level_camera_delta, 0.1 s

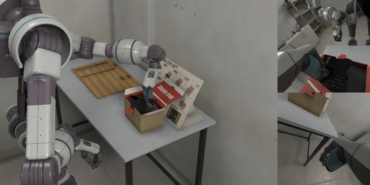R -251 1243 1356, 1 100 0, 100 -1 8, 0, tips 19 56 149, 33 61 154, 5 63 154. L 38 1032 1635, -1 100 0, 21 0 98, 0, tips 27 -43 154, 25 -65 155, 9 -56 78. Base. Camera 1926, -1 52 86, 100 1 0

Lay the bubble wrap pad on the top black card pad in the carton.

R500500500t501500499i498499499m500500500 L496518510500500500500t496480494i504520491m500500500 B500500500
